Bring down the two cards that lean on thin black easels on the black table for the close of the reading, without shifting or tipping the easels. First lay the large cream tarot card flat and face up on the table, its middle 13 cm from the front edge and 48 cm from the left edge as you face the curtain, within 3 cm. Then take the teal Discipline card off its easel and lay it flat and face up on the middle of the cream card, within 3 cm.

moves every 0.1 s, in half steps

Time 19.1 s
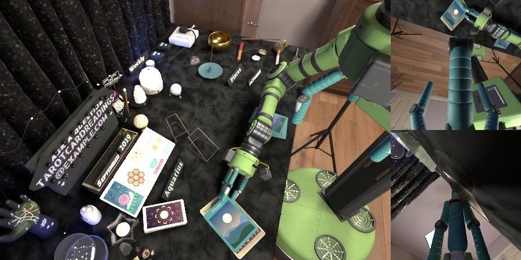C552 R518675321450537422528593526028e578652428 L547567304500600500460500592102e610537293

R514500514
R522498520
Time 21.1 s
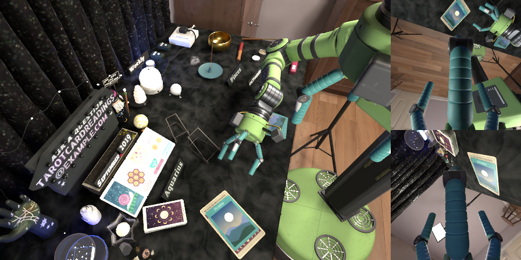C552 R522649335450537422528593526101e577638444 L547567304500600500460500592102e611537292

hold
hold
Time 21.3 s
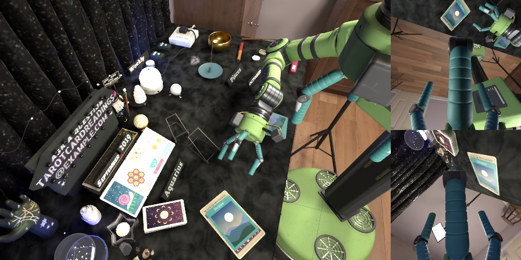C552 R522649335450537422528593526101e577638444 L547567304500600500460500592102e611537292

done
